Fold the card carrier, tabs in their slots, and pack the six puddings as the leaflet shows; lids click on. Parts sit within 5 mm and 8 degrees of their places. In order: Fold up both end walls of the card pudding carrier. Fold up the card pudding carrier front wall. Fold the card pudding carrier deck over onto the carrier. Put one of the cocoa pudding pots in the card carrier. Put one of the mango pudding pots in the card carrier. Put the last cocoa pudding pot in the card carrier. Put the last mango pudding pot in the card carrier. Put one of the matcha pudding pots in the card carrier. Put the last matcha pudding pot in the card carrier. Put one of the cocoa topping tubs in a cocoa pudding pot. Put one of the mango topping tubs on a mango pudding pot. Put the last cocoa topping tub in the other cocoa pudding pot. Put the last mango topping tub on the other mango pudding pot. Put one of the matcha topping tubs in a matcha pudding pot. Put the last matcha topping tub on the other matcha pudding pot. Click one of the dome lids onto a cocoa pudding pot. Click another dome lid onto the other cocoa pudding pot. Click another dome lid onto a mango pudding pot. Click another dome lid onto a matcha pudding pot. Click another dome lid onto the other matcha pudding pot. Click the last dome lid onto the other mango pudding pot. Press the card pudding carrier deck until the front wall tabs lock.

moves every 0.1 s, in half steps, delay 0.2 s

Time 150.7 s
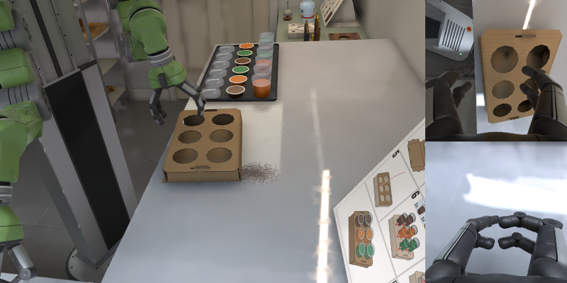C534 R405614320496571429400500505000t500500647i518511608m482511608r482489608e381589434 L468617456517598498598482489104t518560647i518440647m482440647r482560647e433589522

Lm500496499
hold
R500494502 L498496502
R500482502e500484500 L498484502e500480500
R498466502e500466500 L500468502e500464500
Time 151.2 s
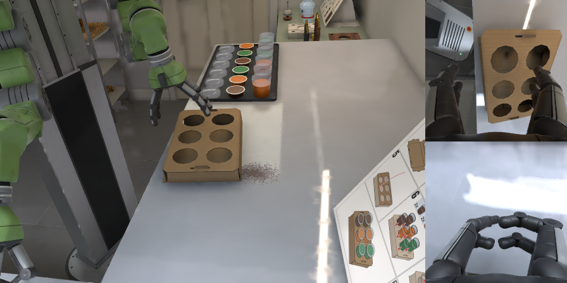C534 R405614320496571429400500505000t500500647i518511608m482511608r482489608e381589434 L468617456517598498598482489126t518574647i518426647m482426647r482574646e433589522

R498452502e500454500 L500452502e500452498
R498446502e500452498 L498444502e500446498
R500444502e500452498 L498444502e500446498
R500446502e500452498 L500448502e500448498
